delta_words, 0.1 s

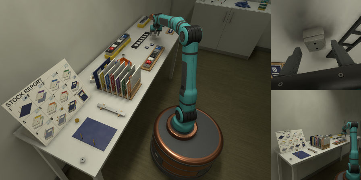R 203 824 1658, -4 90 44, -100 0 -8, 64. Camera 873, 1 70 72, 100 -1 0

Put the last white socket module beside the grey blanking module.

R left 1 down 9 away 5 tipaway 0
